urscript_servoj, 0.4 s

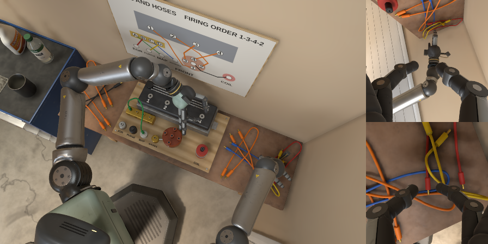R joints 101 1 -131 43 -55 26 -138, 777 -109 94, 28 2 -96, 18 -98 3, 26, tips 0 -22 145, 23 103 129, 0 21 147, -23 103 129. L joints 99 66 -77 103 -61 26 -35, 595 207 326, 33 -69 -64, 94 18 29, 26, tips 0 23 145, 23 -100 131, 0 -21 147, -23 -101 131. Torso joints 700. Base. Camera 359 -40 1309, 15 25 -96, 85 -53 0
servoj([1.7699, 0.0219, -2.2838, 0.7518, -0.9534, 0.4461, -2.4168]) # right
rq_move(202) # right
set_thumb([0.000, -0.022, 0.145]) # right
set_index([0.023, 0.103, 0.129]) # right
set_middle([0.000, 0.021, 0.147]) # right
set_ring([-0.023, 0.103, 0.129]) # right
servoj([1.7271, 1.1442, -1.3401, 1.8017, -1.0606, 0.4623, -0.6046]) # left
rq_move(203) # left
set_thumb([0.000, 0.023, 0.145]) # left
set_index([0.023, -0.100, 0.131]) # left
set_middle([0.000, -0.021, 0.147]) # left
set_ring([-0.023, -0.101, 0.131]) # left
set_torso([0.700])
set_base([0.000, 0.000, 0.0000])

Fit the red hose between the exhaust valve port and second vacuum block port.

servoj([1.7553, 0.0187, -2.2866, 0.7450, -0.9433, 0.4388, -2.4132]) # right
set_index([0.023, 0.102, 0.129]) # right
set_ring([-0.023, 0.104, 0.129]) # right
servoj([1.7267, 1.1438, -1.3403, 1.8005, -1.0603, 0.4629, -0.6054]) # left
rq_move(204) # left
set_index([0.023, -0.103, 0.129]) # left
set_ring([-0.023, -0.103, 0.128]) # left
